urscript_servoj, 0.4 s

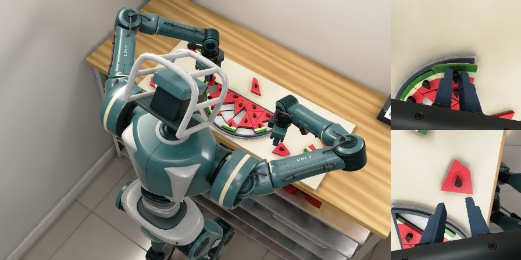R joints 114 46 -126 120 -83 66 143, 387 -190 71, 0 2 -100, -97 -26 -1, 30. L joints 108 37 -118 99 103 -72 136, 472 174 84, -1 0 -100, 98 -17 -1, 11. Torso joints 418. Base. Camera -519 -471 1521, 44 32 -84, 58 -81 0
servoj([1.9983, 0.7999, -2.2001, 2.0953, -1.4568, 1.1438, 2.4898]) # right
rq_move(185) # right
servoj([1.8775, 0.6460, -2.0542, 1.7193, 1.7933, -1.2539, 2.3707]) # left
rq_move(229) # left
set_torso([0.418])
set_base([0.000, 0.000, 0.0000])

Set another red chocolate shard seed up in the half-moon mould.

servoj([1.9609, 0.8906, -2.1820, 2.1114, -1.5047, 1.1852, 2.4782]) # right
servoj([1.8679, 0.6141, -2.0629, 1.7335, 1.7869, -1.2212, 2.5687]) # left
rq_move(236) # left
set_torso([0.419])
